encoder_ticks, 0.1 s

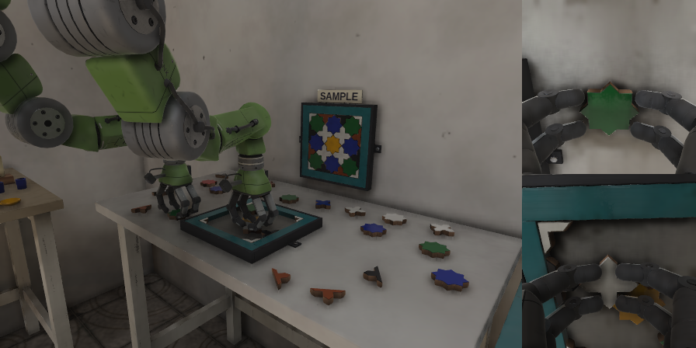R joints -23 6 19 67 144 111 77, 472 -32 23, 0 0 -100, -1 100 0, 12, tips 18 -14 130, 18 14 130, -18 14 130, -18 -14 130. L joints 3 -14 28 76 36 -110 -56, 420 213 7, 0 0 -100, -3 100 0, 47, tips 18 32 130, 18 -31 130, -18 -31 130, -18 31 130. Torso joints 845. Base. Camera -76 -592 362, 70 67 -25, 69 -72 -1
1786,2111,2260,2809,3685,3310,2918,12,18,-14,130,18,14,130,-18,14,130,-18,-14,130,2079,1886,2366,2918,2452,799,1416,47,18,32,130,18,-31,130,-18,-31,130,-18,31,130,845,0,0,2048

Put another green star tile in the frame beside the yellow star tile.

1785,2111,2260,2810,3685,3310,2919,0,18,-6,125,18,2,123,-18,1,122,-18,-1,122,2078,1885,2367,2919,2452,800,1417,44,18,30,130,18,-29,130,-18,-29,130,-18,29,130,845,0,0,2048
